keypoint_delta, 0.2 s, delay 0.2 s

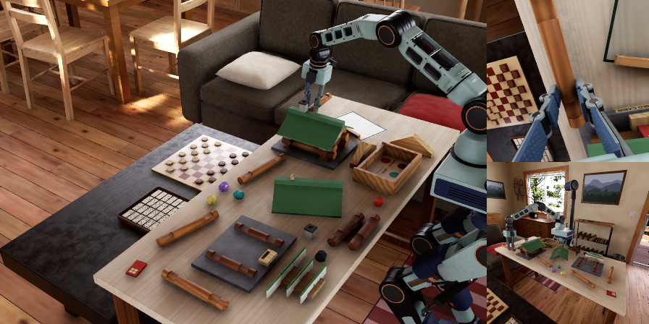R 234 1037 1956, -9 99 7, 81 11 -58, 26. Base. Camera 1093, -1 55 84, 100 3 0

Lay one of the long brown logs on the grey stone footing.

R506410478509501493495499504 B500500500
